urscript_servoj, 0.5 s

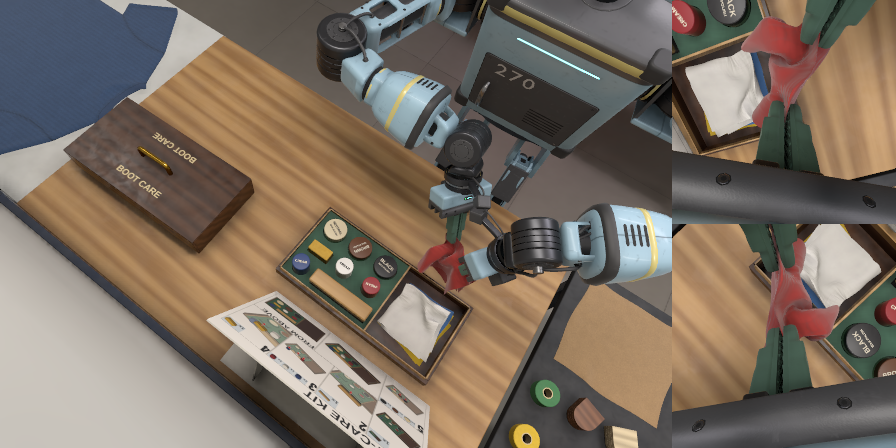R joints 106 24 -92 111 -115 67 35, 476 22 179, 36 36 -86, 82 -56 11, 2. L joints 121 25 -107 87 109 -69 -67, 525 77 181, -2 -21 -98, -83 55 -10, 3. Torso joints 465. Base. Camera 924 -26 969, -37 -19 -91, -56 82 6
servoj([1.8579, 0.4139, -1.5973, 1.9430, -2.0073, 1.1655, 0.6168]) # right
rq_move(250) # right
servoj([2.1057, 0.4375, -1.8638, 1.5261, 1.8994, -1.2083, -1.1659]) # left
rq_move(249) # left
set_torso([0.465])
set_base([0.000, 0.000, 0.0000])

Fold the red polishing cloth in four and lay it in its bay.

servoj([1.8610, 0.3700, -1.5880, 1.6296, -1.8123, 1.0314, -0.0382]) # right
rq_move(255) # right
servoj([2.1048, 0.4557, -1.8839, 1.4520, 1.8086, -1.0819, -0.9145]) # left
rq_move(242) # left
